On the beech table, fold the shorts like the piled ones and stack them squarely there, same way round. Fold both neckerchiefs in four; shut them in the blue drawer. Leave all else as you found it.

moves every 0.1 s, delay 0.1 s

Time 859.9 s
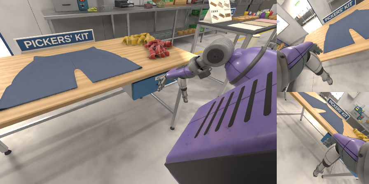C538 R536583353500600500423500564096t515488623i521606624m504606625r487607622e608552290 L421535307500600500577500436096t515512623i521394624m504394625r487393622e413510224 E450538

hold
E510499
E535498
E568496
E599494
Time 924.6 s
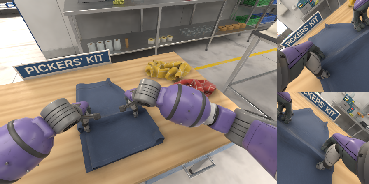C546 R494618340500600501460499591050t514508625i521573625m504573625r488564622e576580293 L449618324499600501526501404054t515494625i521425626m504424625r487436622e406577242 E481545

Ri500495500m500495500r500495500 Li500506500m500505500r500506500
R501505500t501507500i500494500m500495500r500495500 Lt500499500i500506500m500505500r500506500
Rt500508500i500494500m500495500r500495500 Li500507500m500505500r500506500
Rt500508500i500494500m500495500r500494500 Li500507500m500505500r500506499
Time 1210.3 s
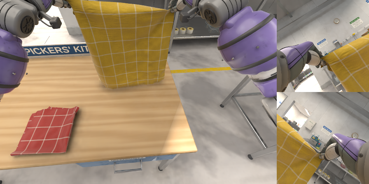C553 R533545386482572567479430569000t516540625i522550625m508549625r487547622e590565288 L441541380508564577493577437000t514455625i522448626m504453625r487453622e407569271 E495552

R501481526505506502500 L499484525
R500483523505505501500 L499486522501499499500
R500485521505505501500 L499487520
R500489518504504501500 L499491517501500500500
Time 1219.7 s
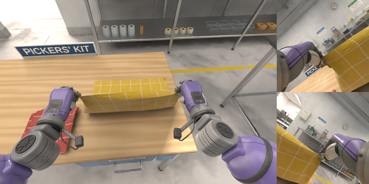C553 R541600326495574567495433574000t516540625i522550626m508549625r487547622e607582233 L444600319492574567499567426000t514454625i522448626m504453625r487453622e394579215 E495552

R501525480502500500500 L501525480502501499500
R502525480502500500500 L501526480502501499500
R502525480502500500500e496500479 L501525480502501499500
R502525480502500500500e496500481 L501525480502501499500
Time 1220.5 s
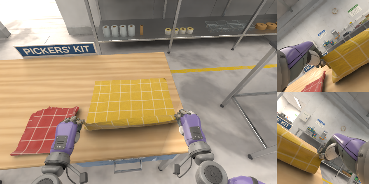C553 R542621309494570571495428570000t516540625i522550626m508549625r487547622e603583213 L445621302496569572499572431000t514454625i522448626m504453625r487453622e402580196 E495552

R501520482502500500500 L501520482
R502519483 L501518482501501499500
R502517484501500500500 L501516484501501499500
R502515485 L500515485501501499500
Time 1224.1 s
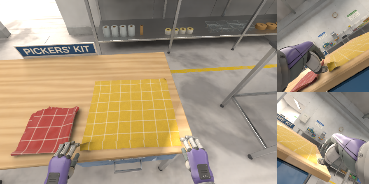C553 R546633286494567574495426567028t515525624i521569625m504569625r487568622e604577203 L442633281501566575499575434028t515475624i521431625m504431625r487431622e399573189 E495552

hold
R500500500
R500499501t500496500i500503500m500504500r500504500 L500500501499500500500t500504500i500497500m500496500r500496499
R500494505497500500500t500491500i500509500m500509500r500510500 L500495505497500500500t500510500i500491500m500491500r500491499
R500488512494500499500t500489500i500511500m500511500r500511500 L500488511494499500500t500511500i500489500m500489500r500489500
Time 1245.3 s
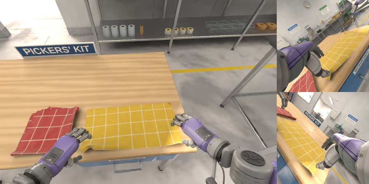C553 R540620296484593532450465579060t515510625i521584626m504584625r488584622e623555232 L453621282513593535464537415059t515490624i521416625m504416625r488415622e380551211 E495552

R481496526495484496500 L517496507495516504500
R478496527495484495500 L518496508495516504500
R475496527495483495500 L520497508494516504500
R473496528495482495500 L521497508494516504500
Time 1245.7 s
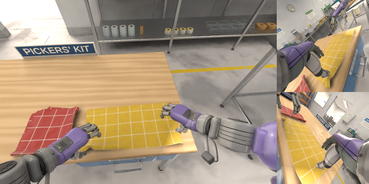C553 R532619305484597521431474567060t515510625i521584626m504584625r488584622e621558246 L460619284513596525443528423059t515490624i521416625m504416625r488415622e379552218 E495552

R473497528495482496500 L523497508495516504500
R473497527495483496500 L523498508495516504500
R473497525495483495500 L523498507494516504500
R473498523495483495500 L523498507494517504500
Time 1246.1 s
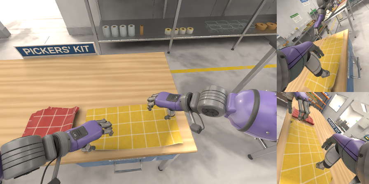C553 R521619316487599510414484549060t515510625i521584626m504584625r488584622e612561265 L469618287512598514425518436059t515490624i521416625m504416625r488415622e382558229 E495552

R473499521496483496500 L523499507495517504500
R473501519498483496500 L523501506495517504500
R473506516499483496500 L523504505496516504500
R472510513500483497500 L524508504498516504500
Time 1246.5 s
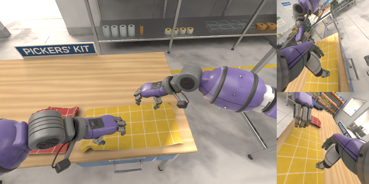C553 R510619325493600502404493526060t515510625i521584626m504584625r488584622e599563281 L479618289508600504411509456059t515490624i521416625m504416625r488415622e388565244 E495552

R472513511500483497500 L523513503499515503500
R475514510500485497500 L520515502499514503500
R478513508500488497500 L517514502499511502500
R481512506500490498500 L516512502500510502500e515506518
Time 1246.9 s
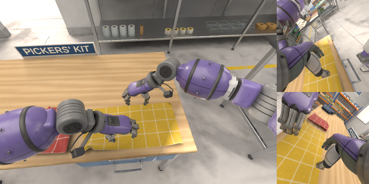C553 R499624330497600500400497503060t515510625i521584626m504584625r488584622e584566291 L488623291503600500403503477059t515490624i521416625m504416625r488415622e396571255 E495552

R485509504500492499500 L512510501500508502500
R489507503500494499500 L509508501500505501500
R494503502 L505504500500502501500
L502501500500501500500
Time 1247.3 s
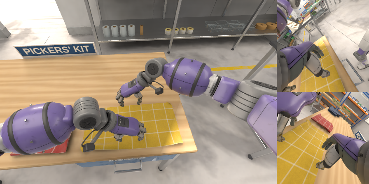C553 R492628332500600499401500490060t515510625i521584626m504584625r488584622e574568294 L494627291500600500401500488059t515490624i521416625m504416625r488415622e402573261 E495552

R500500500
hold
R500502500 L500502500
R500512499 L501512500
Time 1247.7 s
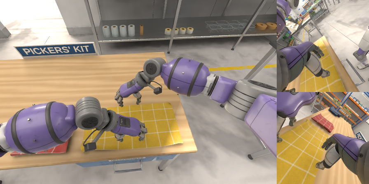C553 R491628332500600499401500489060t515510625i521584626m504584625r488584622e573568295 L494628291500600500401500489059t515490624i521416625m504416625r488415622e402573261 E495552

R499523498 L502522500
R499530498 L503528501
R499526499e492508497 L503526501
R499516499 L502516501
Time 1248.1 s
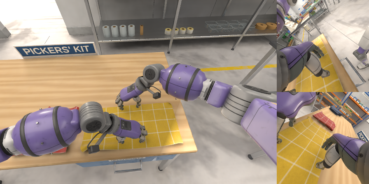C553 R491636332500600499401500490060t515510625i521584626m504584625r488584622e571572293 L495635292500600499401500489059t515490624i521416625m504416625r488415622e405576260 E495552

R500506500 L500507500
hold
hold
hold
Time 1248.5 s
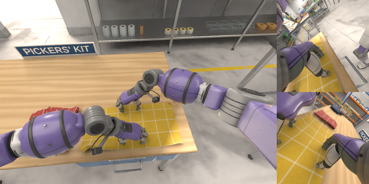C553 R491640332500600499401500490060t515510625i521584626m504584625r488584622e569573293 L495640292500600500401500489059t515490624i521416625m504416625r488415622e406578260 E495552

R500502500 L500502500
R500504500 L500503500
R500505500 L500504500
R500504500 L500504500
R500505500 L500505500
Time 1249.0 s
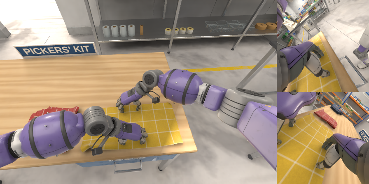C553 R491641332500600499401500490060t515509625i521584626m504584625r488584622e569573293 L495641292500600500401500489059t515490624i521416625m504416625r488415622e406578260 E495552

R500506500 L500504500
L500505500
R501505499m499501501
hold
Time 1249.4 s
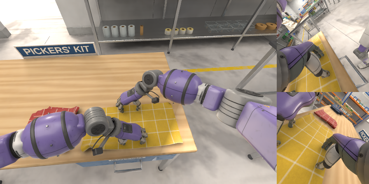C552 R491642332500600500401500490060t515508625i521584625m504584625r488584622e569573293 L495642292501600500401501489060t515491624i521416625m504417625r488415622e406579260 E495552

R501504500i500501500 L499504500m500498501
Rt500502500
L499503500i500499501
Rm500502502 Lm500497501
Lt500498501
Rt500502500 Li501498500
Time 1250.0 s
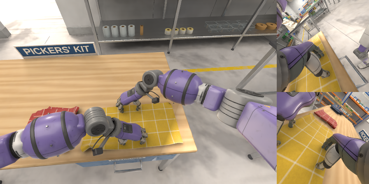C552 R491641332500600499401500490061t515508624i521584625m504583625r488584622e569573293 L496641292501600500401501489060t515491624i521417626m504416625r488415622e406578260 E495552

Rt500502500m500503501
hold
hold
Rm499503501 Lt500496500i500501500m500501500r500505500
Rt500505500i500496500m500497500r500496500 Lt501487499i499507500m500504500
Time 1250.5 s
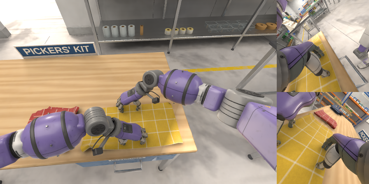C552 R491641332499600500401499490060t515509624i521584625m504584625r488584622e569573293 L495641292500600500401500489060t515491625i522415626m504416625r488415622e406578260 E495552

Ri500495500m500495500r500495500 Lt502473496i499515499m500508499
Rt500505500i500495500 Lt503459488i499524495m500514497r500504500
Rt500505500i500495500m500495500r500495500 L499504500499500501500t503463487i500525494m500516497r500508500
R501504499500500500500i500495500m500495500r500495500 Lt502476489i500520494m500515497r500512500
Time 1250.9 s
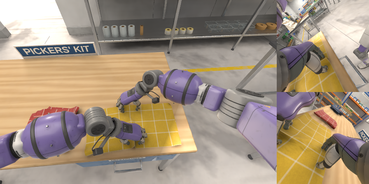C552 R491641332499600500401499490055t515510624i521581625m504581625r488581622e569573293 L496641292500600500401500489035t516473623i521425625m504422625r488420622e406579260 E495552

Rt500505500i500495500m500495500r500494500 Lt501488496i500513497m500512499r500512500
Rt500505500i500495500m500495500r500494500 L499503500t501488495i499515496m500510499r500510499
R501505500t500505500i500495500m500495500r500494499 Lt501486494i499516495m500508499r500508499
Rt500505500i500494500m500496500r500494500 L499504500t502484492i499518494m500508498r500506500
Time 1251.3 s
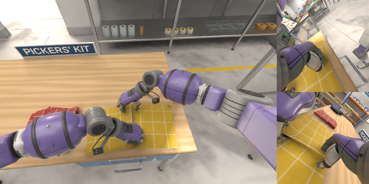C552 R491641332500600500401500490047t515513624i521574626m504575625r488573622e569573293 L495642292500600499401500489000t517452617i521439623m504439622r488434622e407579260 E495552

Rt500506500i500494500m500496500r500494500 Lt502483492i499519494m501508498r500505500
Ri500494500m500496500r500495500 Lt502482491i500520493m501508498r500504500
Rt500506500i500494500m500496501r500494500 Lt502480490i500521492m501509497r500504500
Rt500506500i500494500m500496501r500495500 Lt502479489i499522491m500509496r500504500
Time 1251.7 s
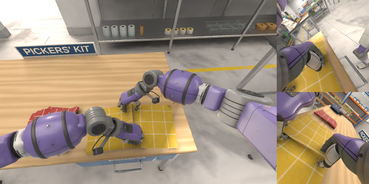C552 R491641332500600500401500490039t515515625i521568626m504570625r488566622e569573293 L496642292500600499401500489000t517453618i521440624m504442624r488441622e407579260 E495552

R501505499t500507500i500494500m500495500r500495500 L499504499m500510496
R501505499t500507500i500493500m500495500r500494500 Lt502479488
Rt500507500i500493500m500495500r500495500 Lt504478488i503523491r500501500
R501504500t500508499i500493499m500495500r500494500 Lr500501500
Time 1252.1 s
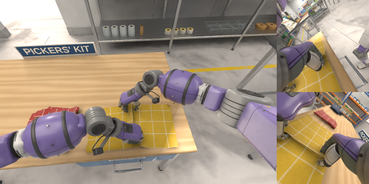C552 R491641332499600500401499490029t515519625i521562626m504564625r488559622e569573293 L496642292500600499401500489000t515453619i516439625m504444624r488445622e407579260 E495552

Rt500508499i500492499m500495500r500494500 Li504523491m501509496
R501505500t500507500i500493500m500495500r500494500 Lt504477487i504524490r500501500
Rt500506500i500494500m500495500r500494500 L499503501
Rt500507500i500493498m500495500r500495499 Lm500510496r500501500
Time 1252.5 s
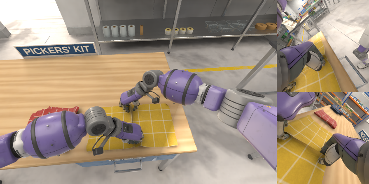C552 R491641332499600500401499490015t515526624i521554626m504558625r488552622e569573293 L496641292500600499401500489000t517453619i518439625m504444624r488446622e407579260 E495552

Rt500503500m500495500 L499504499t502477487
Rm500495500 Lr500501500
Rt500503499i500501500m500494499r500499500 Lt502476487i496524490r500501500
Rm500494499
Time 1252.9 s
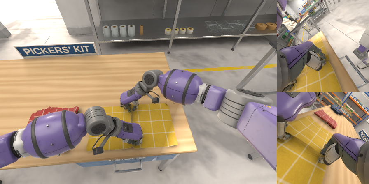C552 R491641332499600500401499490008t515526625i521547624m504552626r488547621e569573293 L496641292500600500401500489000t519452619i523440625m503446624r488447622e407579260 E495552

Rt501517496i500494498m500497498 Lm501509495r500501500
R502504500t503532489i498486493m500494495 Lt502475486i496525489m501510495r500502500
Rt505544480i497479488m501490493
Rt505542480 Li496526488
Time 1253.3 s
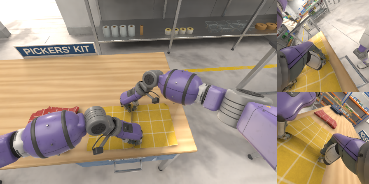C552 R491641332499600500401499490002t516530624i522546624m504549625r488546621e569573293 L496641292500600500401500489000t518452620i523440626m503446624r488448622e407578260 E495552

L499505499t502474485m502510495r500501500
Rm499490495
Rt504540479
hold
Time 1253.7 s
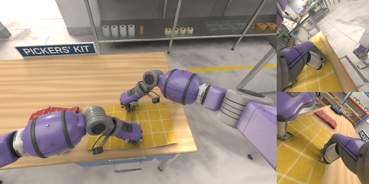C552 R491641332499600500401499490000t516533624i521547625m506549624r488547621e569573293 L495641292500600499401500489000t518452620i523440626m504446625r488449622e406578260 E495552

Rm499489494
R501503500 L499503499
R501498500 L499499499
R501492500t505541479i497477487 L500492499
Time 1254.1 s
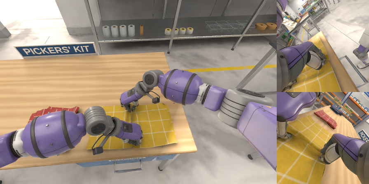C552 R491641332499600500401499490000t516533624i521548625m504549624r488547621e569573293 L495641292500600499401500489000t518452620i523440626m505446625r488449622e406578260 E495552

R501484501 L500483500
R501477501 L500476500501501500500i496527488
R500472501 L500472499m500511495
R500470501 L500470499r500501500
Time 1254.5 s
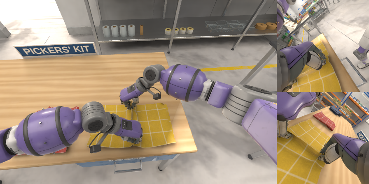C553 R491633332500600500401500490000t516534624i521548625m504548624r488547621e572571293 L495633292500600500401500490000t518452620i523440626m505446625r488449622e405576261 E495552

R500468501500500499500 L500468500t502474484
R500468500 L501468500t502473484i496528487m501511494r500502500
R500469499499501501500 L501468499499501501500
R501469500499501502500e508486505 L500468499499501502500
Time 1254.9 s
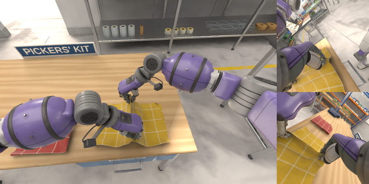C553 R491620332500600500401500490000t516534624i521548625m504548624r488547622e575566296 L495620292499600500400499490000t518452620i523440627m504447625r487450622e403572263 E495552

R500467500e507485505 L500467499500501502500
R500467500500500502500e506486504 L499467499500501502500
R499468500500501503500e506488503 L498468499499501502500
R499470500499501503500 L497470499499500503500
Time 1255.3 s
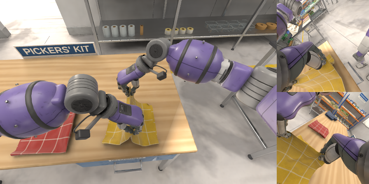C553 R491608332498600500400498491000t516534624i521548625m504548624r488547622e578560297 L495608292497600500400497491000t518452621i523440627m504447625r487451622e403567268 E495552

R498472499499500503500 L496472498499500503500
R494473499500500503500 L492473497500501503500
R487475498500501504500 L486475496500501504500
R481478497499501504500 L481479496499500505500
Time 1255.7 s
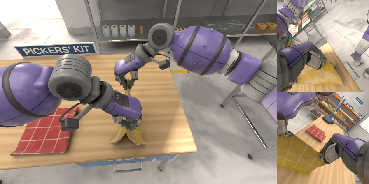C553 R489594331493600499401493492000t516534624i521548625m504548624r488547622e579556299 L492594291492600500401492492000t518452621i523440627m504447625r487451622e402561272 E495552

R479481497499500504500 L479482496499500504500r500501499
R481486497500500503500 L482486496499500503500
R485490498500500503500 L485490497
R490494498 L490494498499500502500
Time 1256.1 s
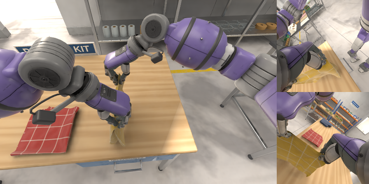C553 R481587329488599499401488493000t516534624i521548625m504548624r488547622e575554301 L484587289487599499401487493000t518452621i523440627m504447625r487451622e398554271 E495552

R495498500
hold
R500500501 L500500500500500500500
hold
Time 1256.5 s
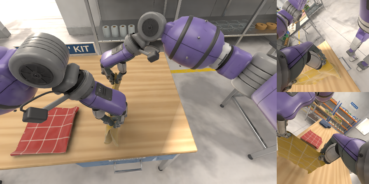C553 R479586329487599498401486492000t516534624i521548625m504548624r488547622e573554301 L482586289486599499401486493000t518452621i523440627m504447625r487451622e397553270 E495552

hold
hold
hold
hold
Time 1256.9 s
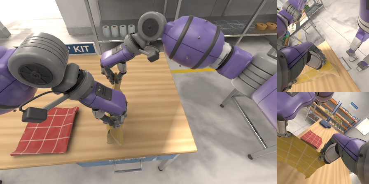C553 R479585329487599498401486492000t516534624i521548625m504548624r488547622e573554301 L482586289486599499401486493000t518452621i523440627m504447625r487451622e396553270 E495552

hold
hold
hold
hold
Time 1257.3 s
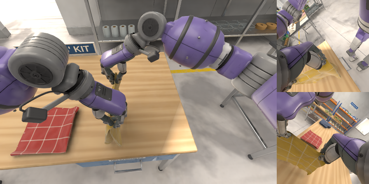C553 R479585329487599498401486492000t516534624i521548625m504548624r488547622e574554301 L482586289486599499401486493000t518452621i523440627m504447625r487451622e396553270 E495552

hold
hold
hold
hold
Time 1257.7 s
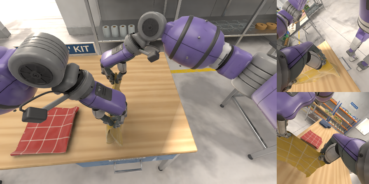C553 R479585329487599498401486492000t516534624i521548625m504548624r488547622e574554301 L482586289486599499401486493000t518452621i523440627m504447625r487451622e396553270 E495552

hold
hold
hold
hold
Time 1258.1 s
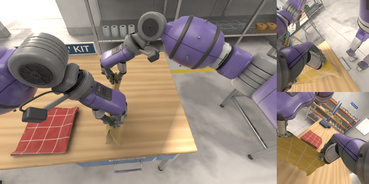C553 R479585329487599498401486492000t516534624i521548625m504548624r488547622e574554301 L482586289486599499401486493000t518452621i523440627m504447625r487451622e396553270 E495552

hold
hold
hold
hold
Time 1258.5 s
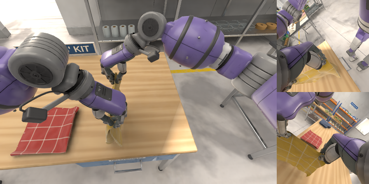C553 R479585329487599498401486492000t516534624i521548625m504548624r488547622e574554301 L482586289486599499401486493000t518452621i523440627m504447625r487451622e396553270 E495552

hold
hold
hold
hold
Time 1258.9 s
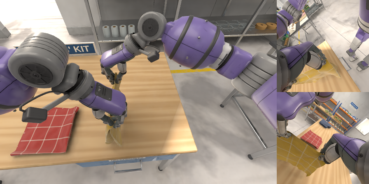C553 R479585329487599498401486492000t516534624i521548625m504548624r488547622e574554301 L482586289486599499401486493000t518452621i523440627m504447625r487451622e396553270 E495552

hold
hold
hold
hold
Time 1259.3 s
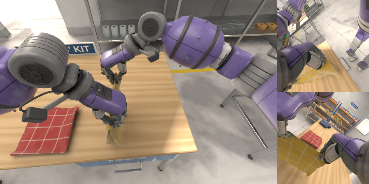C553 R479585329487599498401486492000t516534624i521548625m504548624r488547622e574554301 L482586289486599499401486493000t518452621i523440627m504447625r487451622e396553270 E495552

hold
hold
R502504500500500501500 L502504499
R503507500 L503507499500500501500
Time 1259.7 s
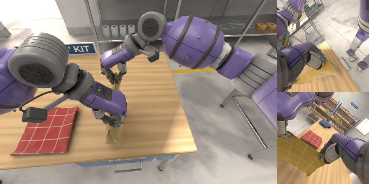C553 R479586329486599498401486492000t516534624i521548625m504548624r488547622e574554301 L482586289486599499401486493000t518452621i523440627m504447625r487451622e396553270 E495552

R506510499501501502500 L506510499500500502500
R508512499501501502500 L508512499500500502500
R511513499500500503500 L510513499500500502500
R513512500500500503500 L513512500500500503500
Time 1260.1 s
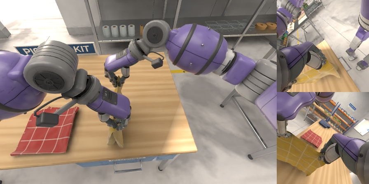C553 R482590329484599499402484493000t516534624i521548625m504548624r488547622e576557299 L484590289483599499402483493000t518452621i523440627m504447625r487451622e399555272 E495552

R518511500500500503500e517505490 L518511500500500503500
R522511500500500504500e520504488 L523510500500500503500
R526511501500500504500 L526510501500500504500
R526510501499500504500 L527510501500500504500
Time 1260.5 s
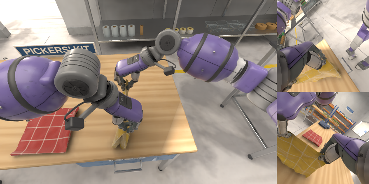C553 R489594329478598499403478493000t516534624i521548625m504548624r488547622e583559295 L492595289479598498403479493000t518452621i523440627m504447625r487451622e406559277 E495552

R526511501499500504500 L526511501500500504500e529505518
R524513501500500504500 L524513500500500503500e527504515
R523515501500500503500 L523515500500500503500e526506511
R521517501500500503500 L521516500500500503500
